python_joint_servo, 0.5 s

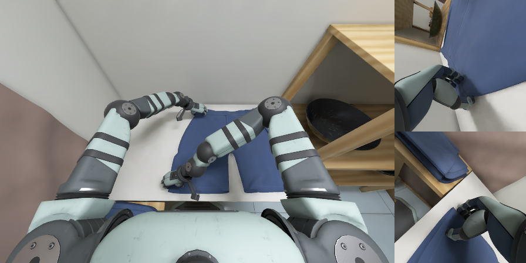R joints 93 6 62 124 26 20 -74, 231 101 13, -11 0 -99, 0 100 0, 47, tips 13 10 105, 18 68 105, 3 70 105, -10 68 102. L joints 92 5 43 51 1 -29 -106, 639 -10 14, 34 -4 -94, 2 100 -4, 45, tips 13 -12 104, 17 -68 105, 4 -69 105, -10 -68 102. Torso joints 648. Base. Head 0 57. Camera 123 0 628, 54 0 -84, 0 -100 0
right.servo_j([1.625, 0.099, 1.075, 2.162, 0.459, 0.350, -1.298])
right.gripper.move(0.047)
right.move_thumb(0.013, 0.010, 0.105)
right.move_index(0.018, 0.068, 0.105)
right.move_middle(0.003, 0.070, 0.105)
right.move_ring(-0.010, 0.068, 0.102)
left.servo_j([1.606, 0.080, 0.742, 0.885, 0.023, -0.503, -1.850])
left.gripper.move(0.045)
left.move_thumb(0.013, -0.012, 0.104)
left.move_index(0.017, -0.068, 0.105)
left.move_middle(0.004, -0.069, 0.105)
left.move_ring(-0.010, -0.068, 0.102)
torso.move(0.648)
base.move(0.000, 0.000, 0.000)
head.move(-0.001, 1.000)

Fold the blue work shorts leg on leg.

right.servo_j([1.622, 0.126, 1.059, 2.181, 0.448, 0.353, -1.318])
right.gripper.move(0.000)
right.move_thumb(0.015, 0.047, 0.094)
right.move_index(0.017, 0.045, 0.101)
right.move_middle(0.003, 0.052, 0.102)
right.move_ring(-0.010, 0.059, 0.102)
left.servo_j([1.597, 0.059, 0.740, 0.862, 0.028, -0.505, -1.844])
left.gripper.move(0.000)
left.move_thumb(0.015, -0.046, 0.096)
left.move_index(0.017, -0.043, 0.101)
left.move_middle(0.004, -0.052, 0.103)
left.move_ring(-0.010, -0.056, 0.102)
head.move(0.002, 1.000)
